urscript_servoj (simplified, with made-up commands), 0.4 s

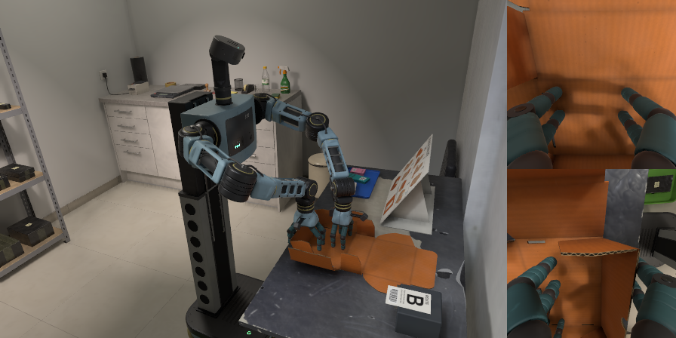R joints 81 31 -111 102 -105 66 76, 414 -95 55, 2 1 -100, -100 0 -2, 95, tips 18 -54 131, 19 58 130, -19 58 130, -19 -54 131. L joints 79 4 -116 58 -86 61 -34, 510 25 17, 0 0 -100, 1 -100 0, 78, tips 19 47 131, 19 -47 131, -19 -47 131, -19 47 131. Torso joints 720. Base. Camera 830 -1134 856, -47 78 -41, 87 48 -7
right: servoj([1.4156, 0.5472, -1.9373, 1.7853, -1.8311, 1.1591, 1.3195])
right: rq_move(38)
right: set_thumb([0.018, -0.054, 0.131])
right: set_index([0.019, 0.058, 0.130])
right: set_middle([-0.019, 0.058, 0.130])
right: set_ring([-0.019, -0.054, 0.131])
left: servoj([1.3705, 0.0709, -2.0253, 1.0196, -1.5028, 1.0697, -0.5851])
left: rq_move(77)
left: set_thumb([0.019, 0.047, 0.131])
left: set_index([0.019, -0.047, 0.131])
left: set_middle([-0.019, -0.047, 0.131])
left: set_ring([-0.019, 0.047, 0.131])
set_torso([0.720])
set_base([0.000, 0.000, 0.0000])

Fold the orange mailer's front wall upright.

right: servoj([1.3276, 0.4873, -1.9491, 1.6276, -1.8066, 1.1078, 1.2308])
right: rq_move(57)
right: set_index([0.019, 0.049, 0.132])
right: set_middle([-0.019, 0.048, 0.132])
left: servoj([1.3562, 0.0675, -2.0290, 1.0075, -1.5049, 1.0587, -0.5934])
left: rq_move(74)
left: set_thumb([0.018, 0.047, 0.131])
left: set_index([0.019, -0.048, 0.132])
left: set_middle([-0.019, -0.048, 0.131])
left: set_ring([-0.019, 0.048, 0.131])
set_torso([0.719])
set_base([0.000, 0.000, 0.0003])
